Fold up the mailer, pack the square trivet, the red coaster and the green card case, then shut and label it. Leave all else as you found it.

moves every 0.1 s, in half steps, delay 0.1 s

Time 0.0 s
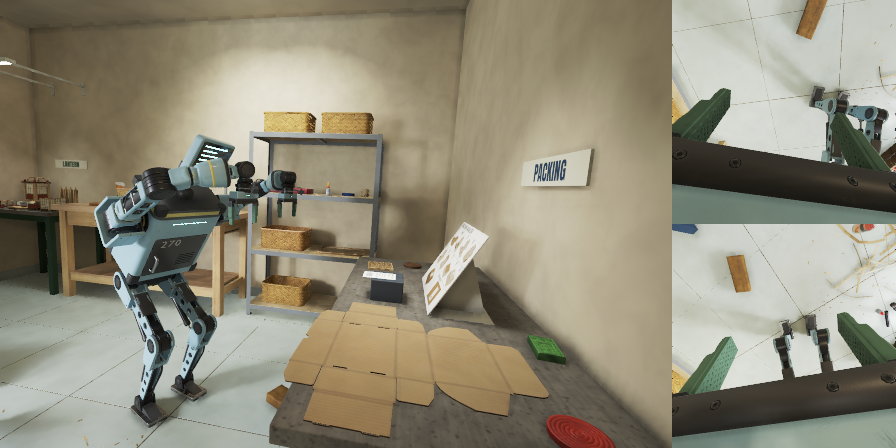C507 R408545575500600499447500415110e343508538 L435549695500600500447500415110e384513750

hold
R500496500 L500496500
R499484501e506502497 L499486501e501490501
R499470501e509498498 L499472501e501478504
R500460500e506484500 L500460500e501466501
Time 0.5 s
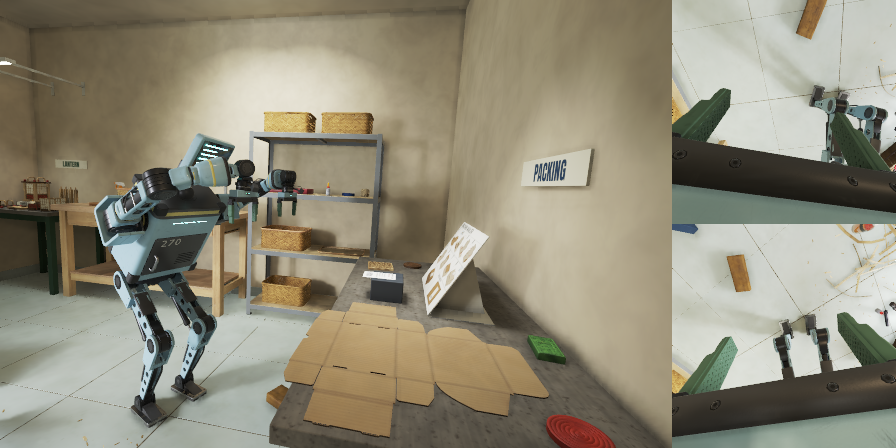C507 R408542575500600499447500415110e344508538 L435547695500600500447500415110e384512750

R500452500499500499500e503476506 L500452500e499458499
R500448500e502472509 L500450500499500499500e497456497
R500456500e501472507 L500456500e497460500
R500460500e501470507 L500458500e499460499
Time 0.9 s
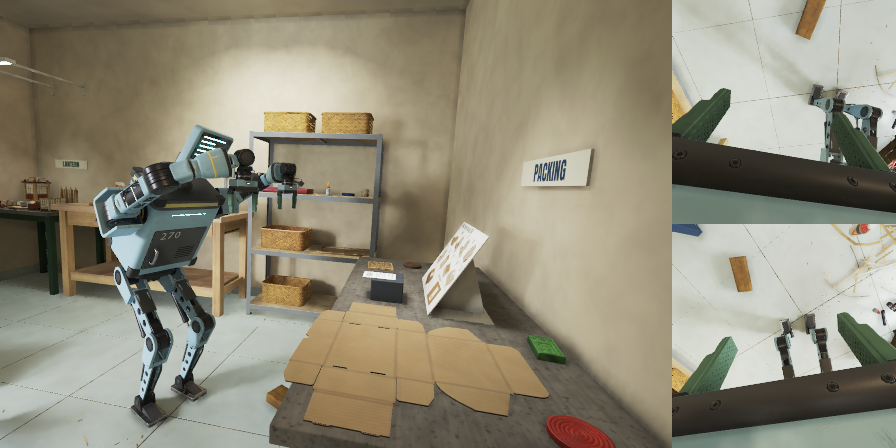C507 R408532575501600499447500415110e345503539 L435537696500600500447500415110e384503750

R500464500e500472506 L500462500e499462499
R500462500e500472506 L500462500e499462499
R500462500e500470506 L500464500e500462500
R500462500e500468506 L500462500e500460500
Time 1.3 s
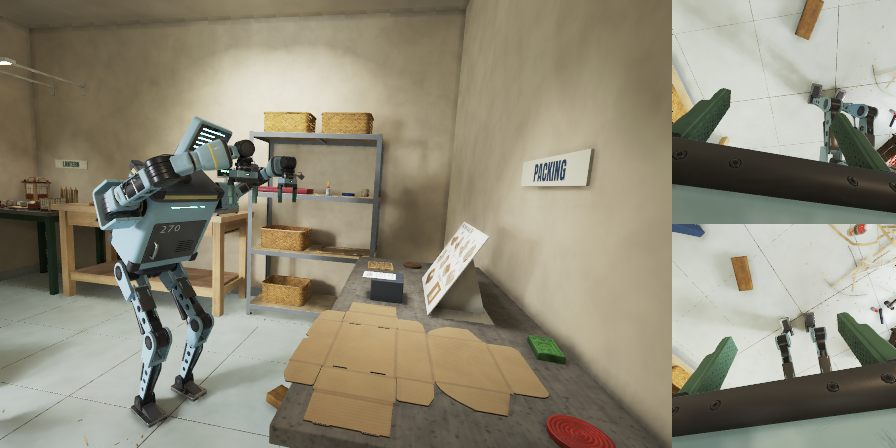C507 R408523575501600499447500415110e345497540 L435528696500600500447500415110e383495749

R500460500e498466507 L500460500e499458499
R500460500e498466507 L500460500e499458499
R500462500e498466507 L500462500e500458500
R501460501e498464507 L501458499e499454499
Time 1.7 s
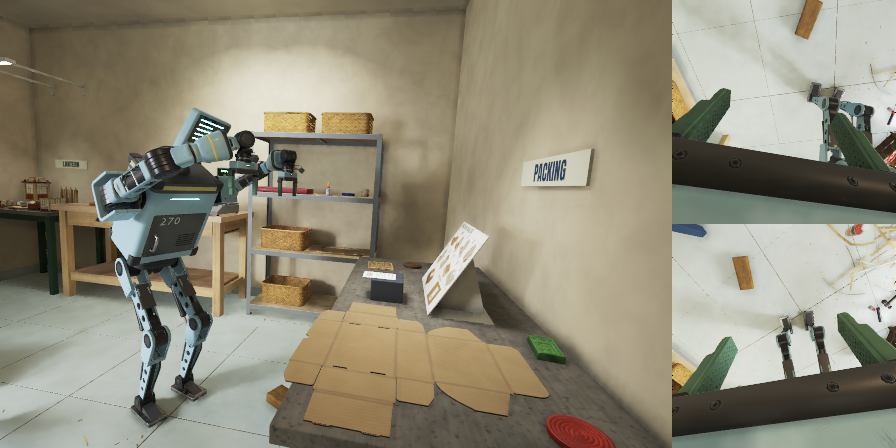C507 R408515575501600499447499415110e345490542 L435519696500600500447500415110e383486749

R501464501e498468507 L501462499e500456500
R501474499e498472504 L500474500e501460501
R501488499501500501500 L500488500501500501500e501474501
R501502499 L501500499e504492499
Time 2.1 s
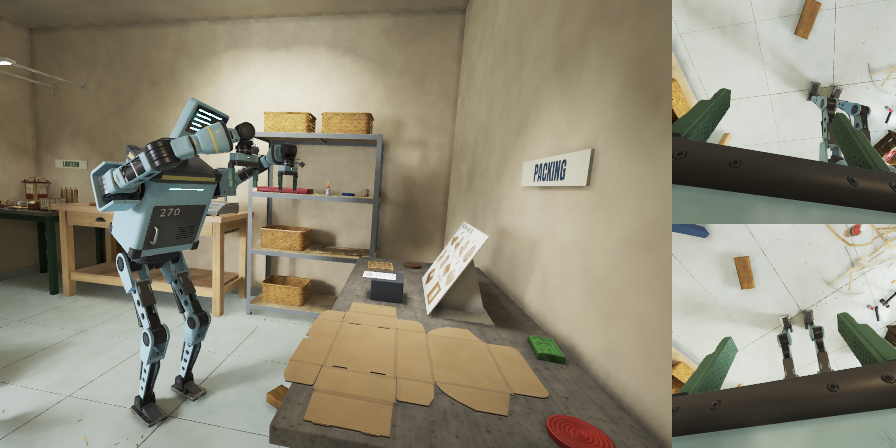C507 R408507575501600499447499415110e344482543 L435512695500600500447500415110e383476749

hold
hold
hold
hold
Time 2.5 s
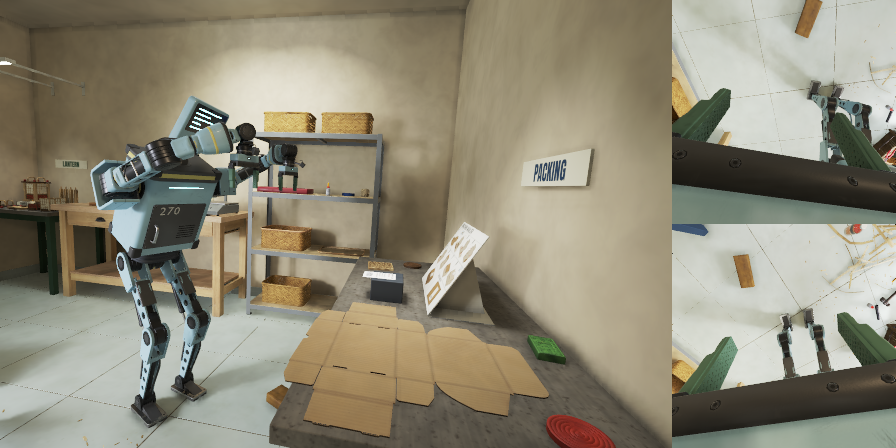C507 R408508575500600500447500415110e345482543 L435513695500600501447500415110e383475749

B501500500
B505499500
B511498499
B518496499
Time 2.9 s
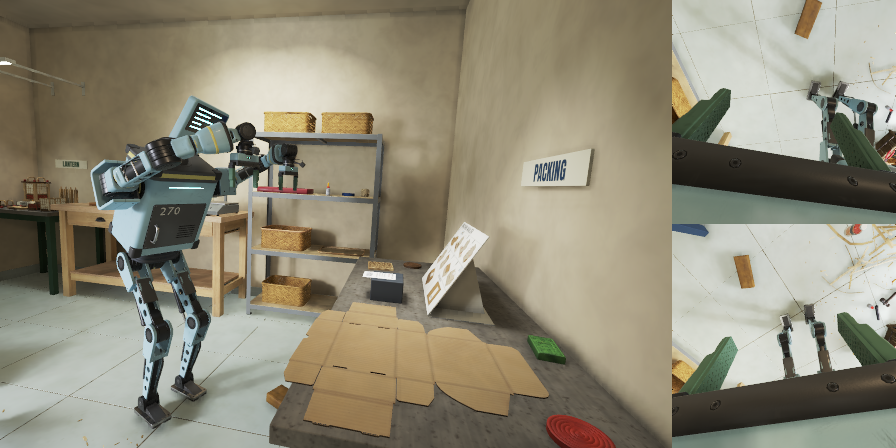C507 R409508574500600499447500415110e345482542 L436512695500600500447500415110e384475749

B524495499
B530494498
B536493498
B541492498
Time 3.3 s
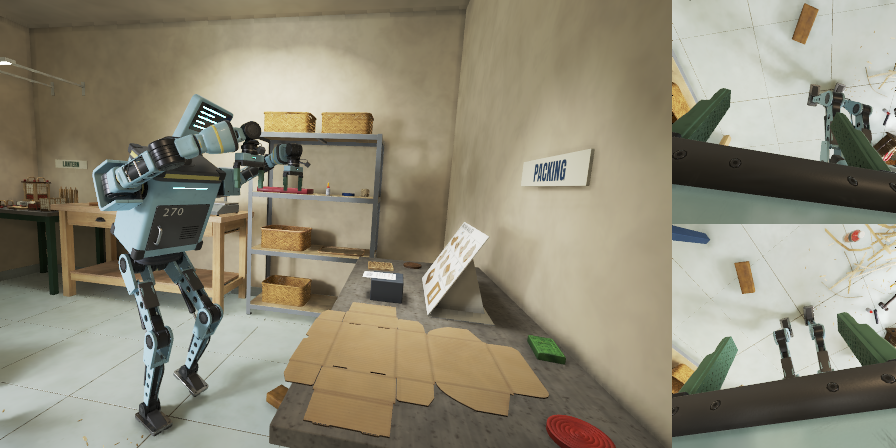C507 R417508565500600499446500416110e352482535 L444512686500600500446500416110e392475742

B546491497
B550490497
B555489497
B559488497
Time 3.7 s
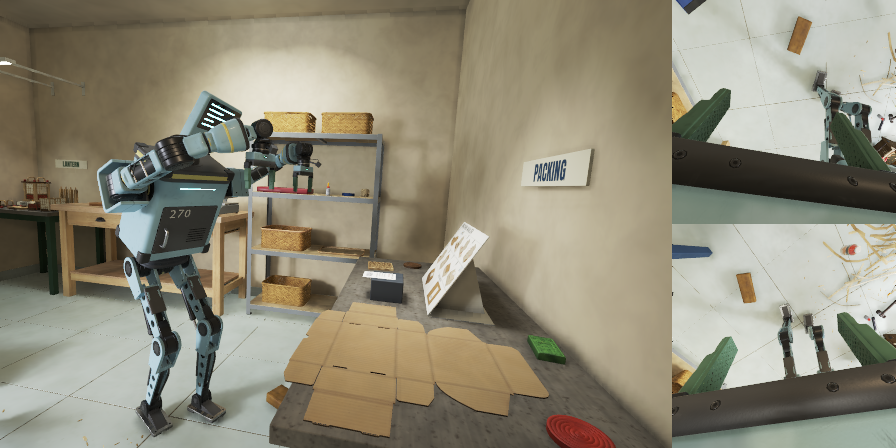C507 R432508550500600499446500416110e366482521 L460512670500600500446500416110e407475727

B561487496
B565487496
B568486496
B569486496
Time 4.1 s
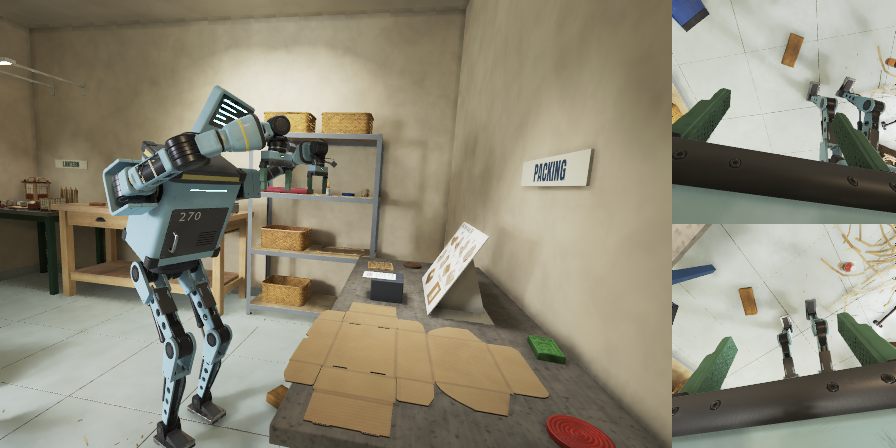C507 R451508529500600499445500417110e384482502 L481512649500600500445500417110e428475707

B570486496
B571486496
B571486496
B571486496
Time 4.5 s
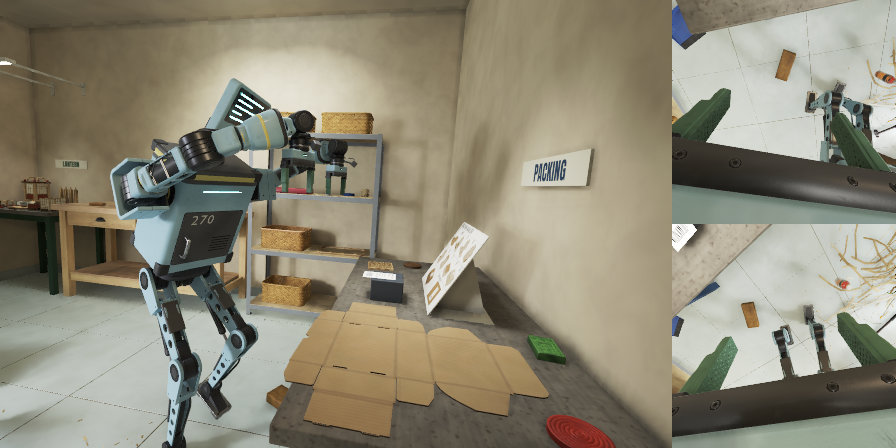C507 R473508505500600500444500417110e405482479 L504512625500600500444500417110e452475684

B570485496
B568486496
B566487496
B564487497
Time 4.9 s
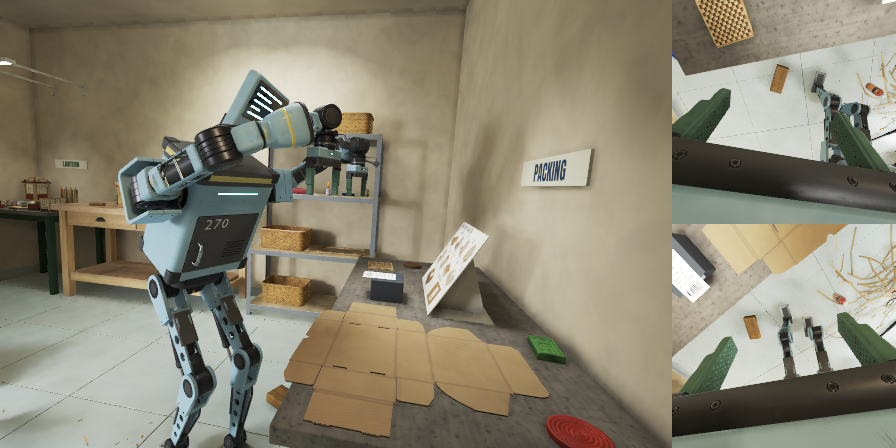C507 R494508482500600500443500418110e426482456 L527512601500600501443500418110e475475660

B562487497
B557488497
B553489497
B549491497
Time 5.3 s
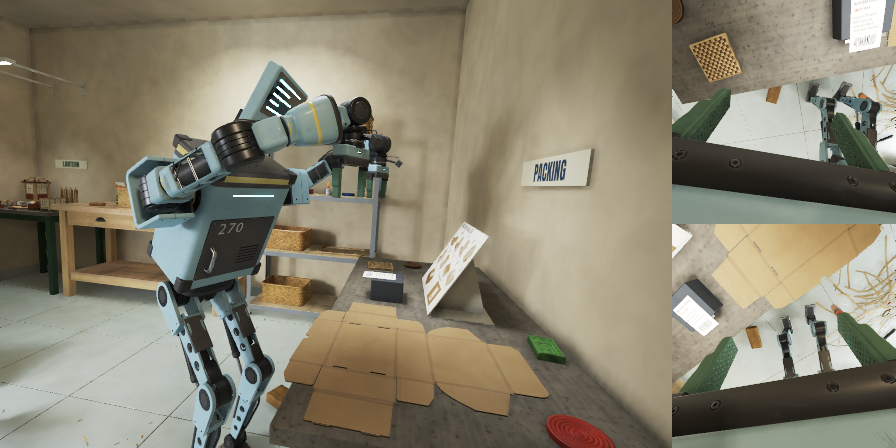C507 R512508461500600500442500419110e444482436 L546512580500600501442500419110e495475640

B545492497
B539492497
B533493498
B528494499
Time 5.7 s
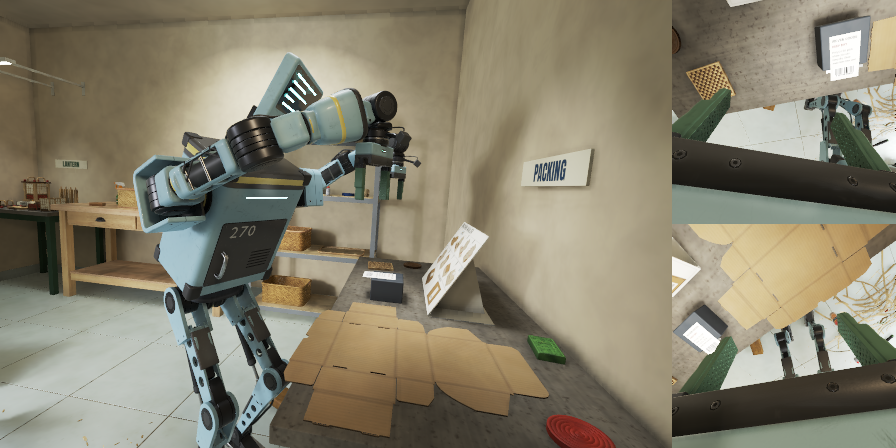C507 R525508446500600500441500419110e457482421 L560513565500600501441500419110e510475624

B522496499
B516497499
B509498499
hold
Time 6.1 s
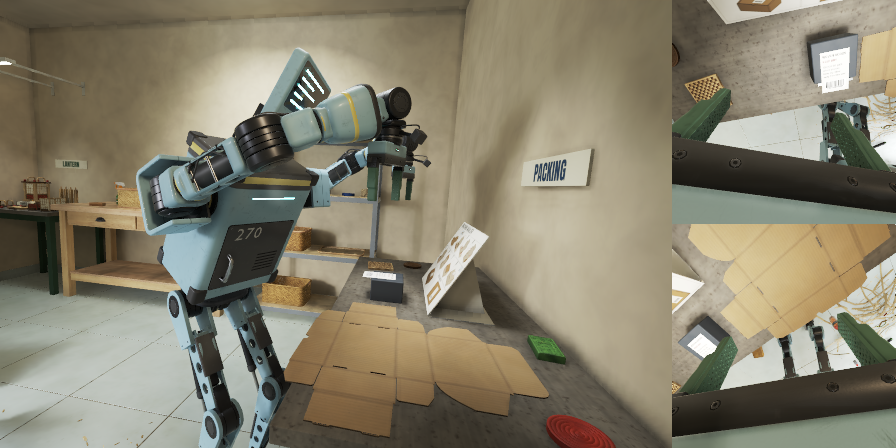C507 R531508440500600500441500419110e464482413 L566512558500600501441500419110e517475616

hold
hold
hold
hold
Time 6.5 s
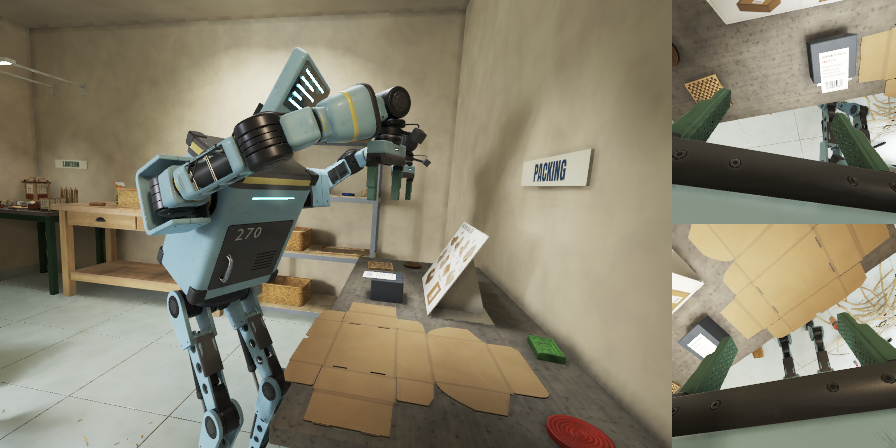C507 R530508440500600499441500419110e464482413 L565512558500600500441500419110e518475616

hold
hold
hold
L500502500
L501506501
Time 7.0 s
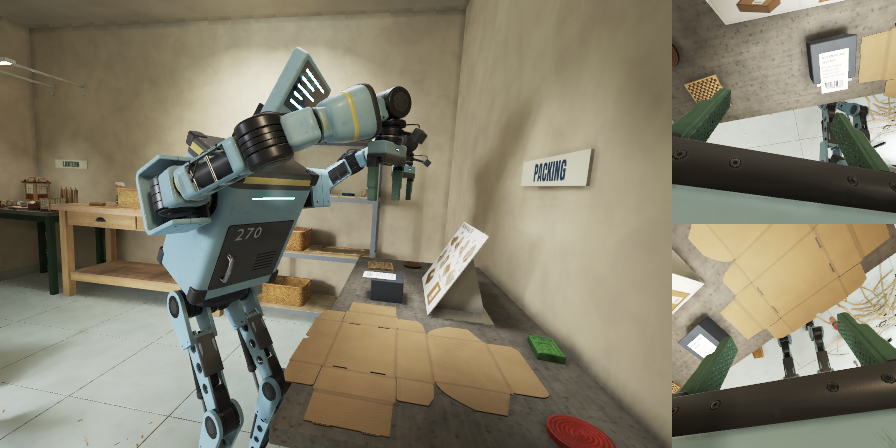C507 R530508440500600499441500419110e464482413 L565512558500600500441500419110e518475616

L506514503496502501500
L508524506493504501500
L510534505492504500500
L513544502490506501500e506542516
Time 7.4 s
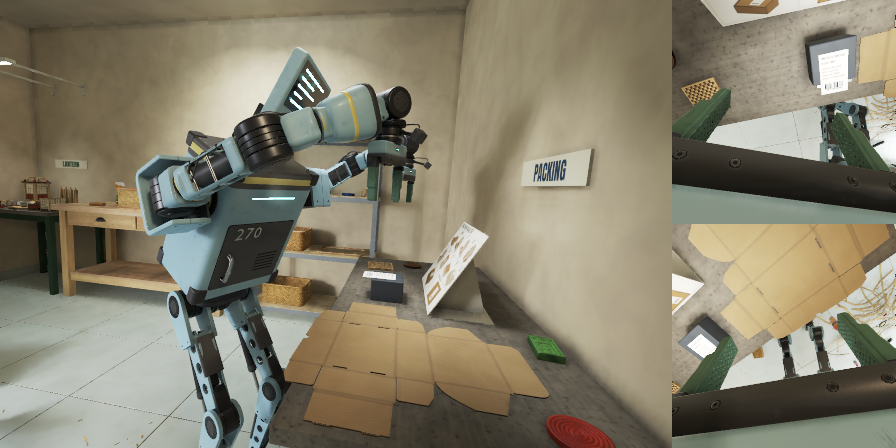C507 R530508440500600500441500419110e464482413 L566515559499600498440498420110e518479617

L513554496487508501500
L512562489487512501500
L511568479484514501500
L510572466483518499500e524586502
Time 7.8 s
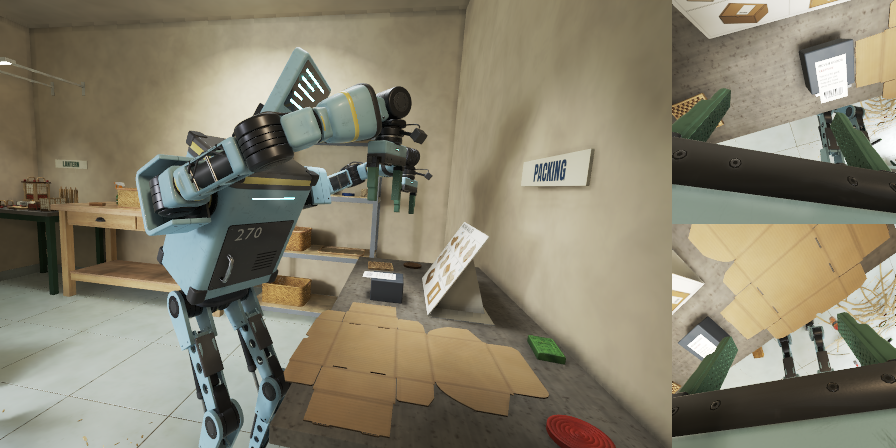C507 R530508440500600500441500419110e464482413 L569527558498599489435491425110e521491620

L506576451483522499500e530588491
L504574436483524499500e532588484
L499572419480528496500e532588476
L493564403480532494500e536584462
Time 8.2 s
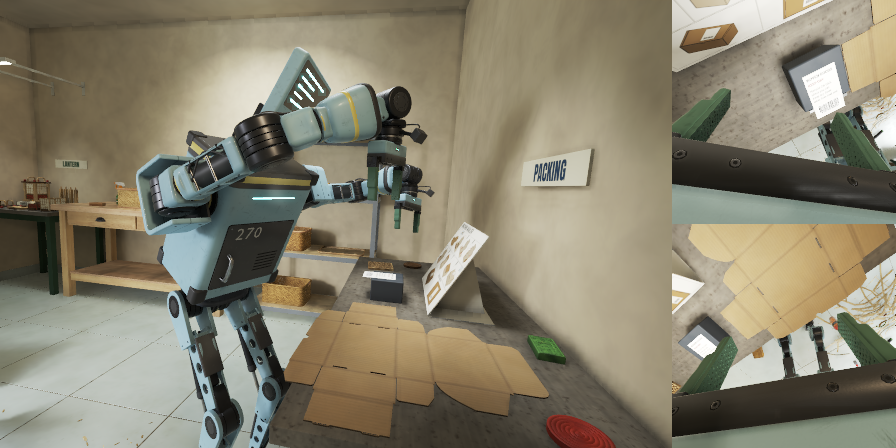C507 R530508440500600499441500419110e464482412 L570543548496597476424481438110e527510619

L485558392480534494500e539582451
L478542382481536491500e538570444
L470538378482536489500e538564435
L463524377482536487500e536554429
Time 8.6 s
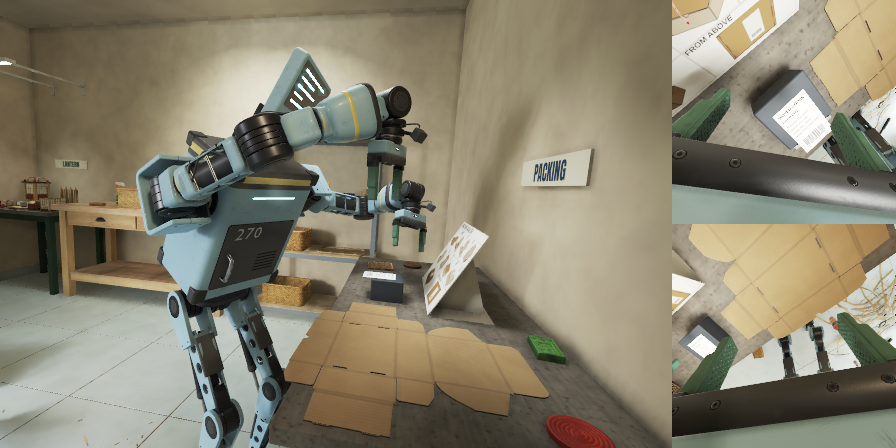C507 R530508440500600499441500419110e464482413 L567555525493593464410478462110e535528609

L457514379482536487500e531546428
L454506385484536485500e530536426
L452500395485534484500e527528429
L452494406486532485500e523520436
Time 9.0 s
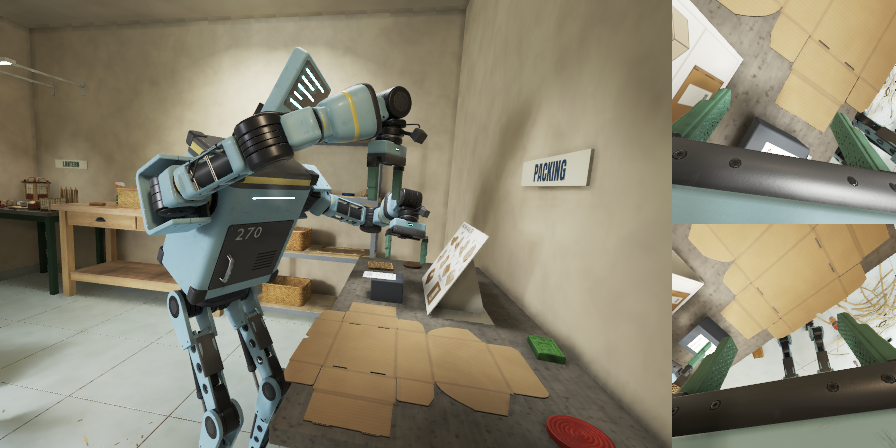C507 R530508440500600499441500419110e464482413 L558559498491589454402485491110e543538592

L454492420488528487500e518512443
L458490433489522488500e513508450
L464492449492518491500e510506461
L475492464493514493500
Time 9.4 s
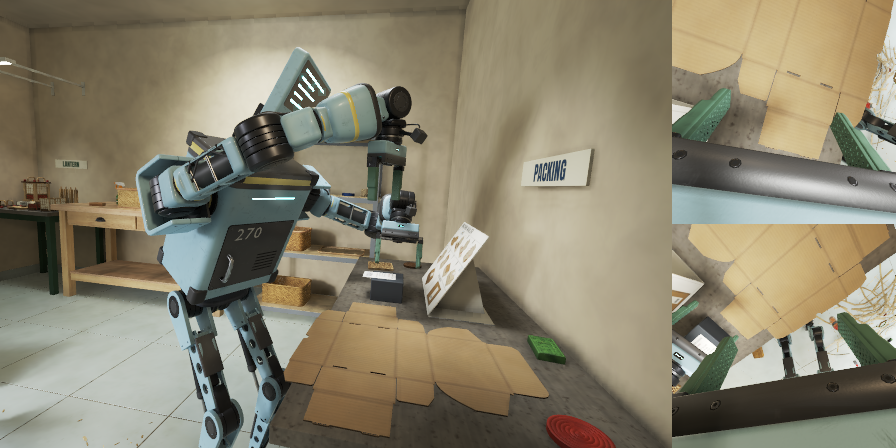C507 R530508440500600499441500419110e464482413 L548557480490585449401496513110e547541579

L485496478496508496500
L493498490
hold
hold
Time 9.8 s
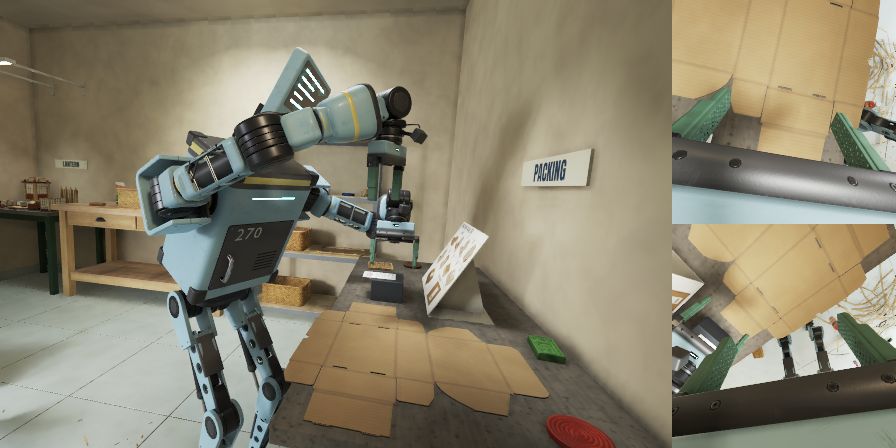C507 R530508440500600499441500419110e464482413 L544556475489584447402500520110e548542574

R502522482500500497460e489500483 L498512491500500500460
R505548458499498496460e476498465 L497526481500500500460
R507574431499498493460e468514448 L493540469500500500460
R508592417498498491460e470536441 L493550460500500500465
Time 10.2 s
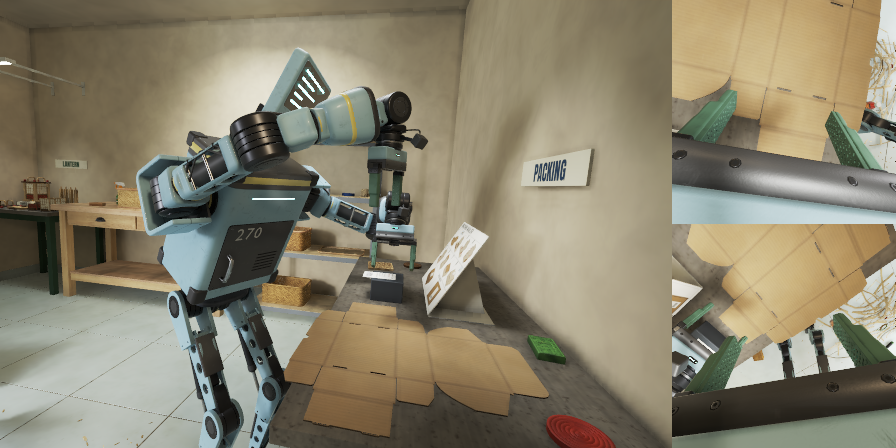C507 R531513436502600499441500419095e462482409 L544559473489584447402500520090e548543573

R508606408498498491500e470556438 L490558457
R510602407499498490500e470556444 L493554457
R509602410499498490500e471558451 L492554459e497516481
R509602410498496491500e475568458 L490558460e489528470
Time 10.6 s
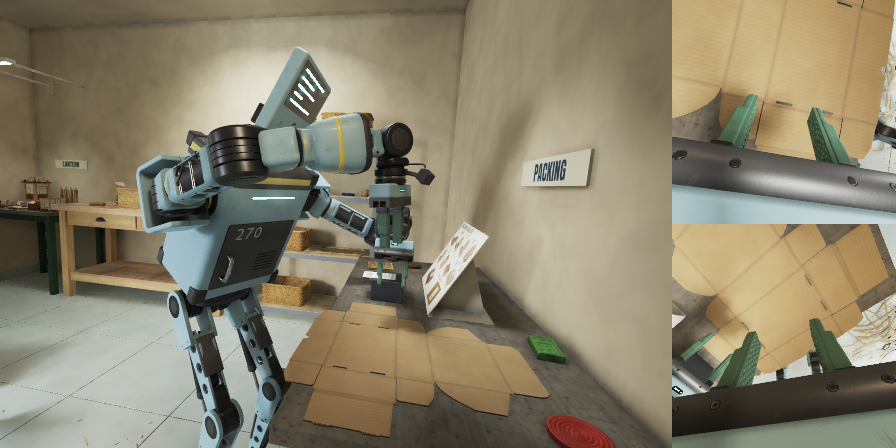C507 R533534416508600498443503418055e455492396 L542570464489584447402500520055e546549566

R509602410496496490500 L492554459
R509602410498498489500 L492554459
R511600408498498489500 L494550464
R510602407496498490500 L494546473
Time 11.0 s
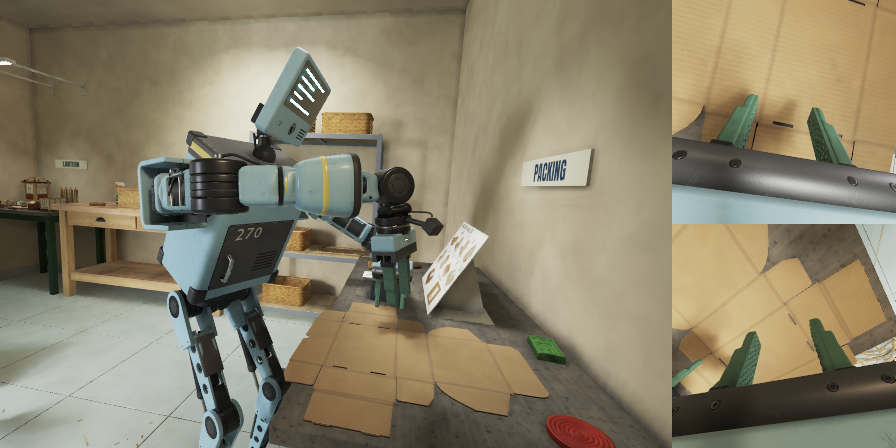C507 R535557397515599497445506416055e450506389 L540582455489584447402500520055e544555559

R509602410496498490500 L496536484
R509600413498498491500 L499528496
R509592427498498491500 L500526500
R506580448499498493500 L500526500500502500500
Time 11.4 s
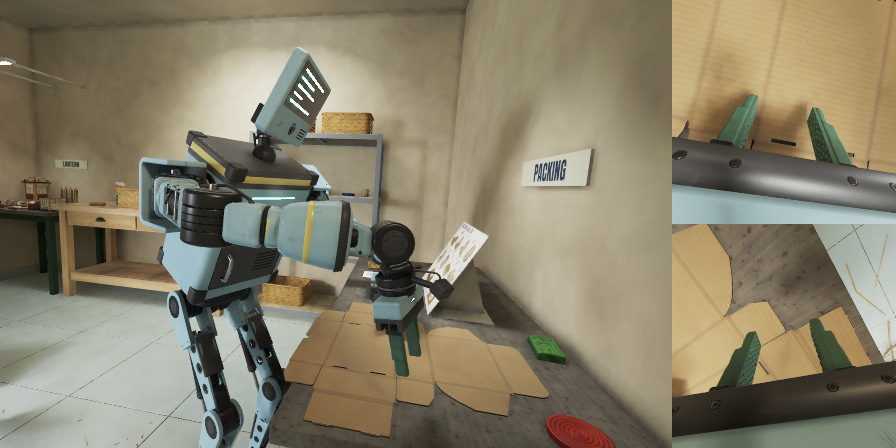C507 R536579377522597495447508415055e448518387 L539591451489584447402500520055e542559556

R504566472 L500526500
R503552492499500499500 L501526501
R503538500 L501520501
R501528501 L499518501
